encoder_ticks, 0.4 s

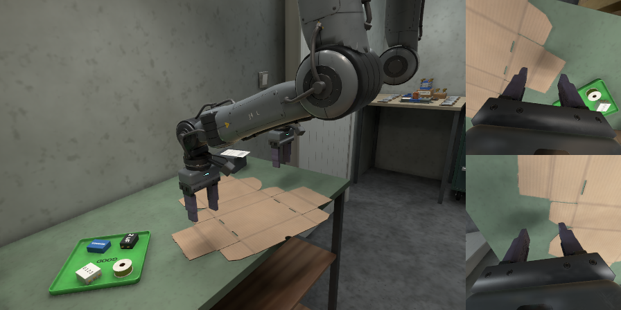R joints -9 2 -8 84 -3 -75 11, 356 -201 105, 0 0 -100, 0 100 0, 57. L joints -17 -2 -3 92 11 -75 -8, 311 227 112, 0 0 -100, 0 100 0, 60. Torso joints 772. Base. Camera -206 640 483, 66 -68 -32, -73 -68 -6
1949,2071,1953,3007,2018,1190,2174,57,1854,2025,2012,3100,2173,1192,1954,60,772,0,0,2048

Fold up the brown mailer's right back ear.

1982,2069,1941,2846,2028,1317,2175,0,1829,2001,2079,2988,2119,1330,1939,0,772,0,0,2048
